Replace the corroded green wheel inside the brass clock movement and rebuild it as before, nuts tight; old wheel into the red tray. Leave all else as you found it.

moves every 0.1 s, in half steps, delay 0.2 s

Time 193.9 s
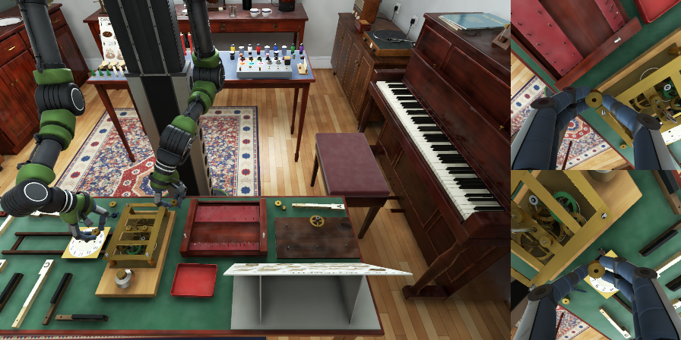C546 R376677366501600497438499421014t500482644i512514646m488514646e351607441 L431676393500600500431501428015t500516645i512484646m488484647e458613490

R422514609492502501500 L603502461498554499500t500492497m500507498
R426532604498502503500t500509497m500490496 L604504460500552500500
R430554595505502504500 L602514463500550500500t500491496i500506498m500508497
R443582577514502505500 L588550468501544498500t500490496i500507498m500509497
R459602556522502504500 L567586477501534498500t500491497i500506498m500508497
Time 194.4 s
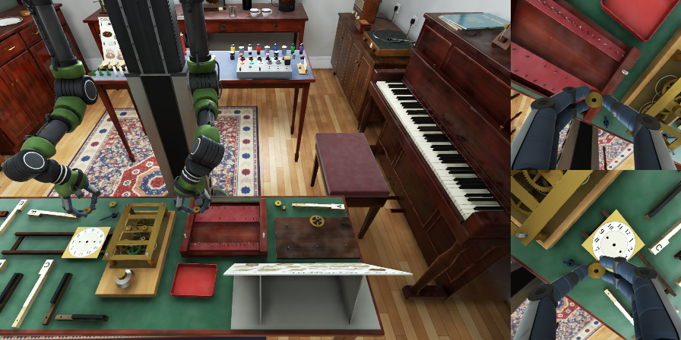C546 R358679389503599486437491423014t500482644i512513646m488514646e346614470 L454676385500600500408499460015t500516645i512483646m488484647e456614477

R475604534523502502500 L541608485501522498500t500490496i500507497m500510496
R487596518519500501500 L520606493t500489496i500509497m500511496
R493578510512500501500 L508588499498506499500t500488495
R496562505 L502568504498504499500
R499544504 L499546504
